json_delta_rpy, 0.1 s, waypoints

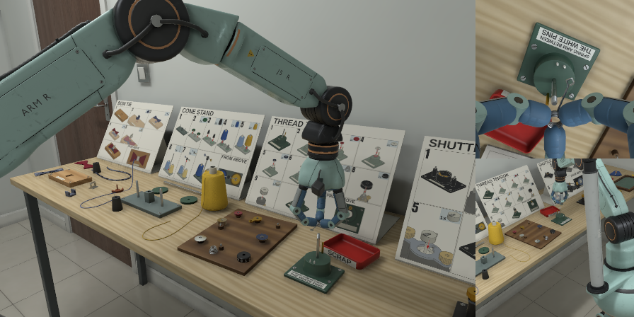R 574 -164 116, -1 0 -100, -5 100 0, 10, tips 0 -12 132, 11 6 132, -11 7 132. Camera 20 -565 459, 62 74 -28, 76 -65 -2

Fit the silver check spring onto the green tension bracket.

{"arm": {"position": {"x": 2.6, "y": 0.3, "z": -16.7}, "rotation": {"roll": -0.1, "pitch": 0.0, "yaw": -0.5}, "grip": 0.00, "thumb": {"thumb_x": 0.0, "thumb_y": 1.3, "thumb_z": -1.1}, "index": {"index_x": -2.6, "index_y": -1.0, "index_z": -1.7}, "middle": {"middle_x": 3.6, "middle_y": -1.9, "middle_z": -2.4}}}
